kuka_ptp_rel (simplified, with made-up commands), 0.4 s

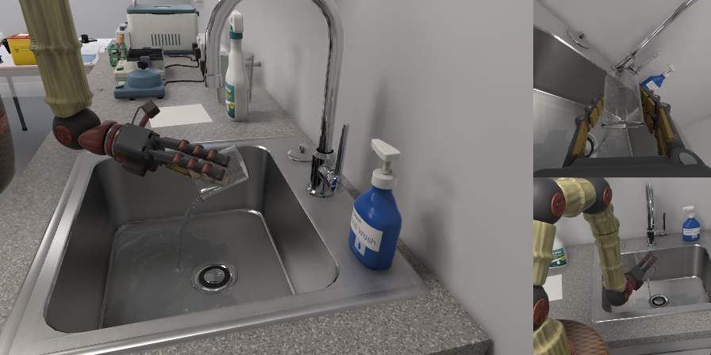R joints 27 40 61 77 -1 -76 131, 644 -310 205, 88 -43 -21, -15 -66 74, 68. Torso joints 400. Camera 576 -904 524, 23 85 -48, 97 -25 2

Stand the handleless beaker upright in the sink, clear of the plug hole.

PTP_REL {A1 -0.32, A2 2.24, A3 -3.33, A4 2.32, A5 0.71, A6 -1.98, A7 2.23}
GRIP(63.8)
